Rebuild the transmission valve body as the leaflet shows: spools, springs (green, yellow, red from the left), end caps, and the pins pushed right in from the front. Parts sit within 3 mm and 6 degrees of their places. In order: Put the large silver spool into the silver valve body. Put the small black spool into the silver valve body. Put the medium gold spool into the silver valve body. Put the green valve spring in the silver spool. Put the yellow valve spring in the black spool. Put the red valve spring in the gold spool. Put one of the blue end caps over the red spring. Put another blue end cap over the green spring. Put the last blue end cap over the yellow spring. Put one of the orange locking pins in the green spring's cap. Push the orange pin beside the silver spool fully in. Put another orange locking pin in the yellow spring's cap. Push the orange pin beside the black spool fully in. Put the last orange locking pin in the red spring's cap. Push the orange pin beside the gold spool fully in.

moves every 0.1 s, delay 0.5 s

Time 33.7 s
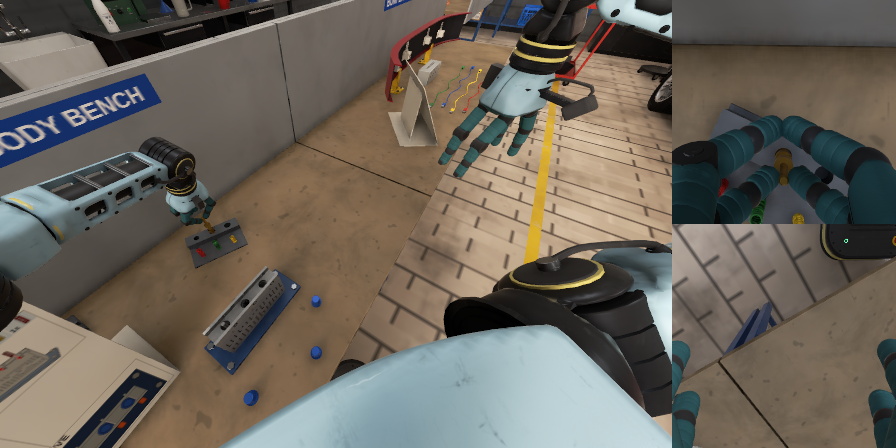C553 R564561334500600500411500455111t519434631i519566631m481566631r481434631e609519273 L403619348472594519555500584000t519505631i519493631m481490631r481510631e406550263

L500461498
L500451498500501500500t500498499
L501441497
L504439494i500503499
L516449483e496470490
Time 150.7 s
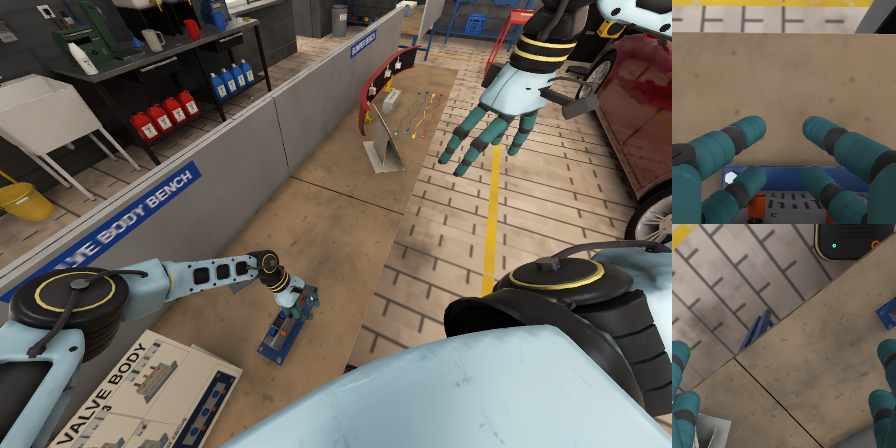C553 R564560334500600500411500455111t519434631i519566631m481566631r481434631e609519273 L478671300546586478457500410022t519519631i519481631m481481631r481519631e418572266

hold
L504491494501502501500t500512500i500488500m500488500r500511500
L508481489501504502500t500522500i500478500m500475499r500521500
L507466482503509505500m500474499e502456512
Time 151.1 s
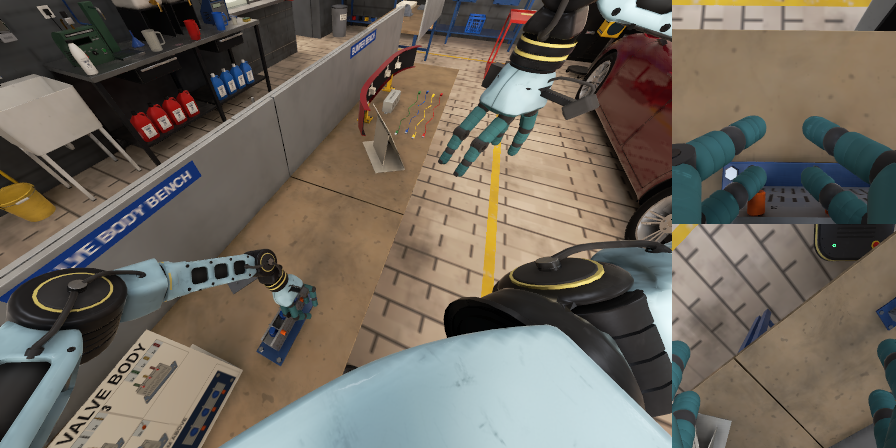C553 R564560334500600500411500455111t519434631i519566631m481566631r481434631e608519273 L477671300546586478457500410022t519519631i519481631m481480631r481519631e417572266

L503456477504514507500m500486499e506439513
L498451473505517509500m500496500e513426511
L496450473505518509500m500502500e515429505
L495457476505516508500e515439500
L495466480504513506500e512455497
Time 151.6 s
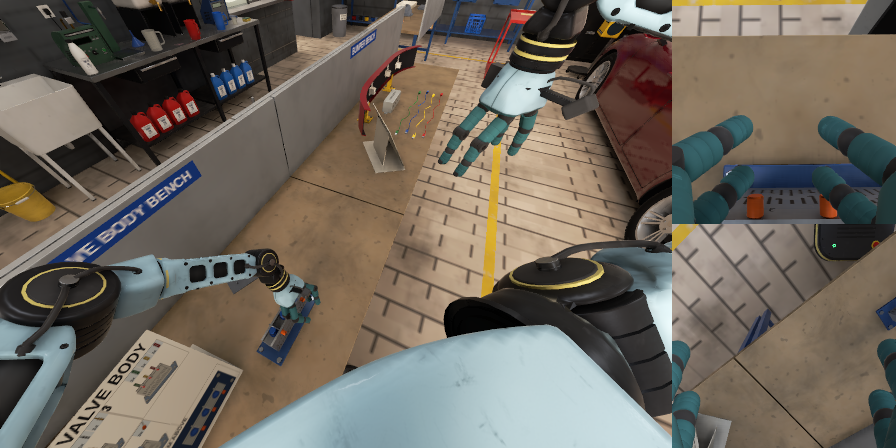C553 R564560334500600500411500455111t519434631i519566631m481566631r481434631e609519273 L479666297543587478453501412055t519537632i519465632m481463631r481534631e417566268

L496479487502508504500
hold
L499496497
hold
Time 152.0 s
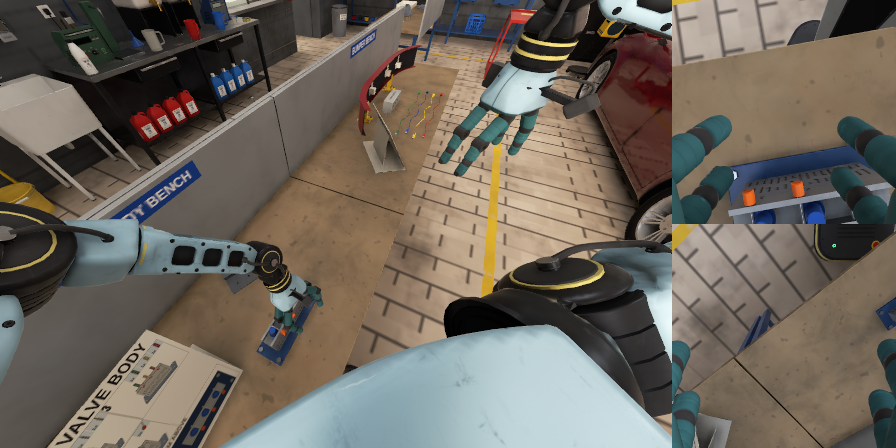C553 R564560334500600500411500455111t519434631i519566631m481566631r481434631e608520273 L478649289530593477437501422065t519541631i519460631m481459631r481540631e421541270

hold
hold
hold
hold
